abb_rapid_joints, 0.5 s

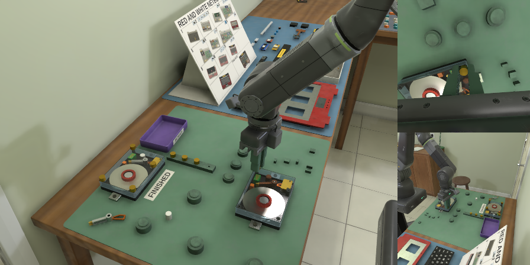R joints 0 35 103 0 42 -167, 471 -68 44, 0 0 -100, -23 -97 0, 13. Torso joints 409. Base. Camera 320 574 616, 35 -73 -59, -91 -42 -2
MoveAbsJ [0.5,35.0,102.8,0.2,42.2,-167.4], vmax, fine, tool0;
g_MoveTo 13.1;
Set_torso [408.7];
Set_base [0.0,0.0,0.0];

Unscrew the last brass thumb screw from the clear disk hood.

MoveAbsJ [0.6,35.0,102.8,0.2,42.3,-155.2], vmax, fine, tool0;
g_MoveTo 28.1;
Set_base [-0.2,0.1,0.0];
